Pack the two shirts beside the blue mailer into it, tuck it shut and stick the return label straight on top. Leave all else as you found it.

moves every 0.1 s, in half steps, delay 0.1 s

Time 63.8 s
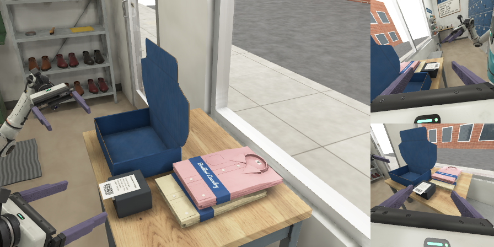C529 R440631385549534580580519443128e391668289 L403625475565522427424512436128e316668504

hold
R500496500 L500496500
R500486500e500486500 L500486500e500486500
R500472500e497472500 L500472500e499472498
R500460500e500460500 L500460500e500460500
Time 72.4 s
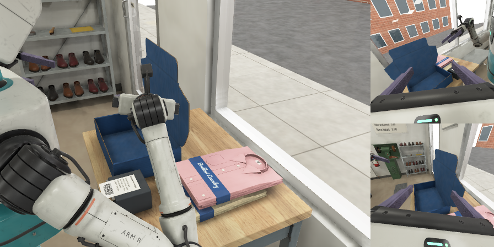C529 R471596449483535592598519511128e499633345 L383590490597522490487512402128e299633454

hold
L500500500
hold
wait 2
Le510508507
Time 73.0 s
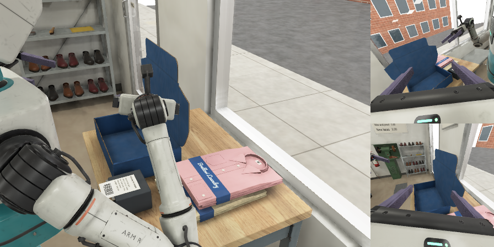C529 R471596449483534592598519511128e499633345 L383590490597522490487512402128e299633454

Le528520517
Le537526522
Le541524524
Le542522526
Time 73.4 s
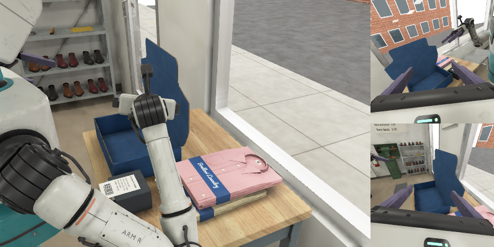C529 R471596449483535592598519511128e499633345 L383590490597521490487512402128e306638458

R504504499499500498460 L505502506498498501460e535516523
R516510501496500495460 L518506517495494504460e516504515
R534520502496502491460 L537512535490486507460
R556534500492502486460 L559518558484478509500
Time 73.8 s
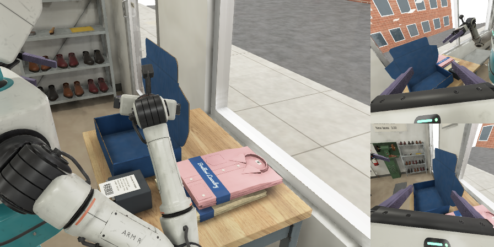C529 R473597449484536592598517511109e499632343 L386591493597523492490509401128e310639462

R573544500488502481460 L577524575480472513500
R580548502487504477462 L588528579476466515460
R580548502487504477500 L596530573476464515462
R578546504486504478500 L602532555478464514500e493442560
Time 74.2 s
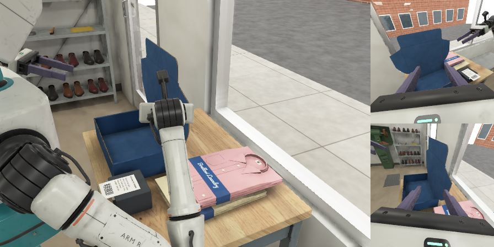C529 R491608450493547588600501508050e500629337 L406597510593535510514491401050e307630471

R572540506487504480500 L599532538480468513500e500436566
R558532506490504483500 L583526523483474510500e503432560
R544522505492502486500 L567520512486478508500
R538520504493502488500 L563518507489480506500
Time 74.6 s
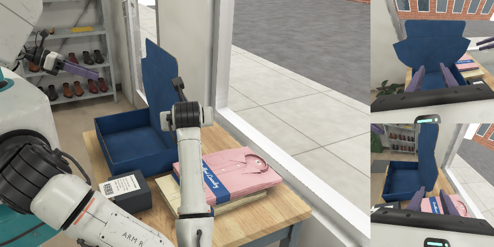C529 R504615451501554584599488506050e502627336 L425603516586546522534480408050e307615484

R539522505493502488500 L560522502489482506500
R539520508493502488500 L550524497488482507500e534456545
R539516508494502489500 L546524491486482505500e559498538
R538518507494502489500 L546522488488484507500e577528535
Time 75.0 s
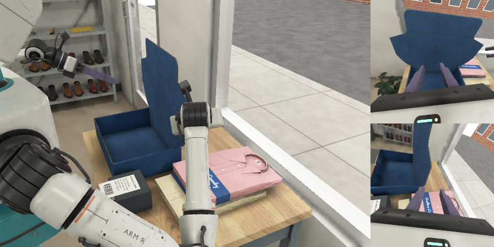C529 R512619452507558581598480506050e503626338 L435608516580552529546475415050e315607494

R550522513492504486500 L555532473484480509500e608546533
R567530522489504478500 L564546449478470514500
R581534527485504474500 L567554429473464518500
R587534529485504474500 L560556417473462518500
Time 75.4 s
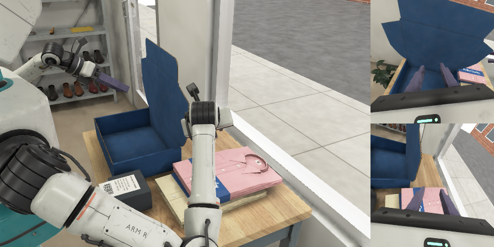C529 R524625456516562577595468506050e505624343 L448616508570563534563469429050e345616501

R590530532484504472500 L545558411472460519500e646504497
R592530538483506470500 L529560405467458520500e626478495
R593526540484506469500 L524558406467456520500e617466489
R594522541483504468500 L530554404469456521500e618458481
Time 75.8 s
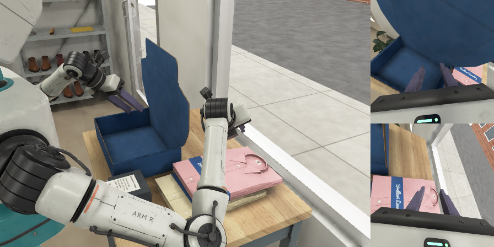C529 R544632463532566567586450508050e507620354 L457629488548580537585467460050e375614499

R594516541483504468500 L542546403467456523500e617454469
R594514541484506469500 L553540405466456521500e611444461
R591510541484506469500 L563534404467458520500e603436454
R587506539484506469500 L567528404469458519500e596434445
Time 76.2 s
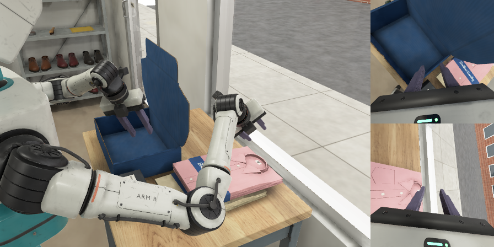C529 R564636472549565558573433514050e507614368 L467639467522593528597477498050e400602490

R583504537485504471500e494456565 L569522400468460517500e587432439
R579504535484504472500e494444565 L569520400469462516500e576432428
R569514528486504475500e489448558 L562528410474468512500e561458428
R551532521491504482500e481466552 L548542431479476509500e541498439
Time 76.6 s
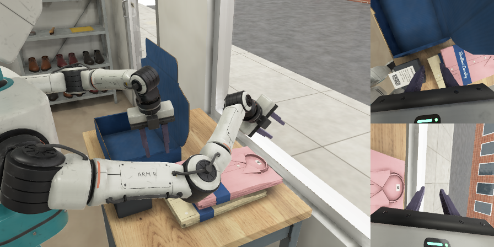C529 R584638481565559547557421522050e505603383 L483645444501599510594496533050e417588474

R532544513496502488500e482484539 L532550456485484504500
R513542508e487496522 L515548481
R503532500e497500510 L506534495
R498518501 L502518499498500497500
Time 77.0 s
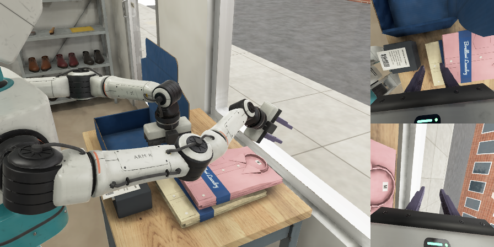C529 R588646483569557545552418523050e502601388 L487654438498600504592501540050e421592468

hold
hold
hold
R499518498 L502518499
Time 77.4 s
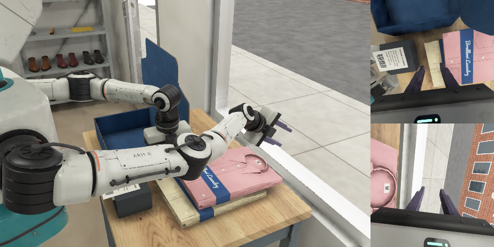C529 R588647483569557546553418523050e502601388 L487655438499600503592500540050e420593469

R496538498 L503538500
R492560499e490516507 L506558501
R489568496498500501500e487516510 L506566501
R482558493498500507500 L506556501
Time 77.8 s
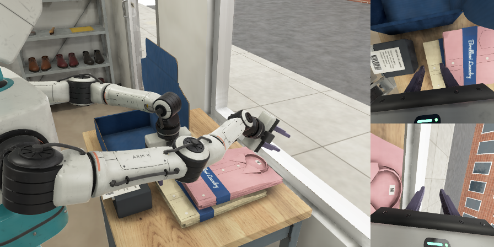C529 R587659482568557545553418523050e500605390 L488666438498600503592500540050e420598467

R474542489494500512500 L507540502499500498500
R465526484492500519500 L508522504
R457516480489500526500 L508510504497498500500
R449514476487500530500 L510502503496500498500
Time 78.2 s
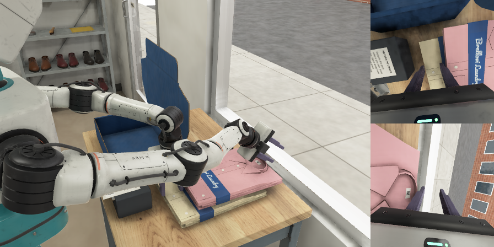C529 R580665479561568542563427527048e502605387 L489672439498600502592501540048e420601466

R439514473487500532500 L515498504496500495500
R437516467485498536500 L517496500496498495500
R431518459485496539500 L518492491496498491500
R430518448484496545500 L511490479494498489500
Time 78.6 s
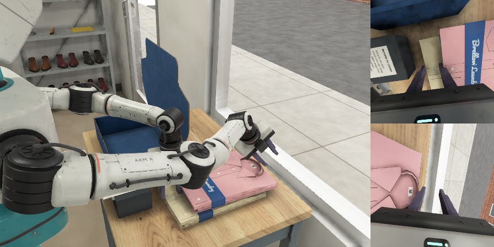C529 R573666472546581536576443532044e505603382 L487673435498600497592503539043e420602466

R430518440482496549500 L503490468493498488500
R425516441482496549500 L491488464
R424508450481498545500 L476484465
R431494462481500535500 L472474476503498498500
